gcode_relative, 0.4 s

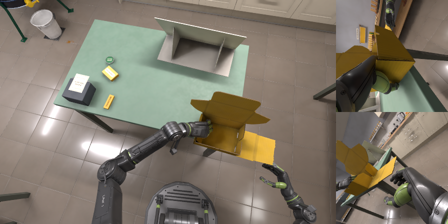R 351 -360 -23, 32 94 -11, 94 -33 -4, 50, tips 15 14 125, 21 79 125, 4 80 125, -12 80 122, -28 82 110. L 535 -51 21, 55 -18 -81, 22 97 -6, 33, tips 14 -21 125, 20 -71 126, 4 -68 125, -13 -65 122, -28 -66 109. Base. Camera 289 55 909, 33 7 -94, 9 -99 -4

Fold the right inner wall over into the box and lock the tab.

T1 G91 G1 X18.3 Y2.6 Z43.9 A-2.1 B-2.0 C-0.5 S49.8
T2 G91 G1 X0.4 Y-0.1 Z-0.2 A0.0 B0.0 C0.0 S18.7
